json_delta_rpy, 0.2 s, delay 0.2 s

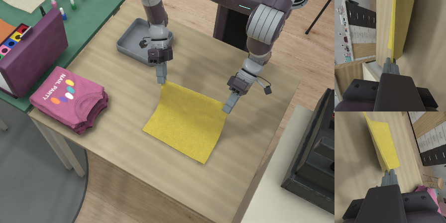R 439 -100 151, 56 39 -73, 82 -14 55, 3. L 428 168 147, 74 -10 -66, -66 9 -75, 3. Base. Camera 1090 299 1300, -41 -24 -88, -50 87 0

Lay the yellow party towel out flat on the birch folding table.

{"right": {"position": {"x": -21.8, "y": -0.4, "z": -23.8}, "rotation": {"roll": 0.0, "pitch": 1.1, "yaw": 0.6}, "grip": 0.00}, "left": {"position": {"x": -22.6, "y": -0.1, "z": -23.4}, "rotation": {"roll": 0.1, "pitch": 0.4, "yaw": 0.0}, "grip": 0.00}}
